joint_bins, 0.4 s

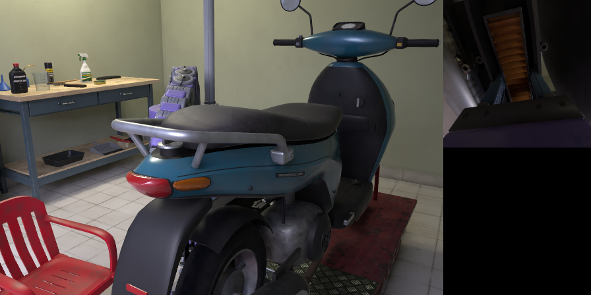R joints 6 36 9 10 113 27 -57, 786 5 772, 73 69 0, 1 -1 100, 53. Torso joints 74. Base. Camera 1909 -271 1306, -94 23 -27, 24 97 0

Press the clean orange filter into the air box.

128 127 132 131 122 131 123 176 128 128 128 128
